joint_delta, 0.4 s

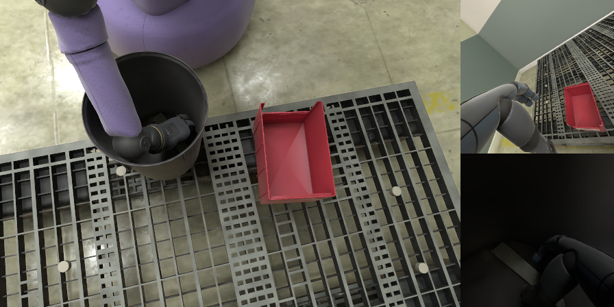R joints 44 18 -12 25 73 -60 -132, 458 -311 168, 0 -1 -100, 3 100 -1, 41, tips 18 11 105, 26 68 106, 7 68 106. L joints 83 6 -74 118 21 -116 82, 535 -24 613, 0 0 -100, -100 0 0, 83, tips 17 11 104, 26 -92 107, 7 -92 107. Torso joints 11. Camera 707 -407 960, -15 22 -96, 64 77 7

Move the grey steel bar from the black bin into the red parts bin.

R470508497556493501532491t498505500i500496501m500496501 L502499501502501497500500 T499
